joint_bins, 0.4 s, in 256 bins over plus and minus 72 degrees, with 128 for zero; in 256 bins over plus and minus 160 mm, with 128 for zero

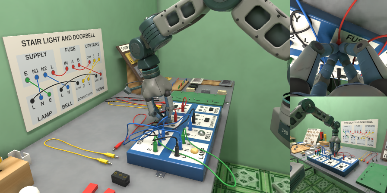R joints -25 67 41 85 17 65 90, 468 -234 66, -24 5 -97, -82 -55 17, 2, tips 0 -12 159, 14 0 159, 0 9 159, -10 0 160. Torso joints 572. Base. Camera 651 449 396, -16 -93 -33, -98 18 -5

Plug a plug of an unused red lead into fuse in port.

119 145 118 136 110 120 144 0 128 128 128 129 128 128 128 129 128 128 128 129 128 128 128 128
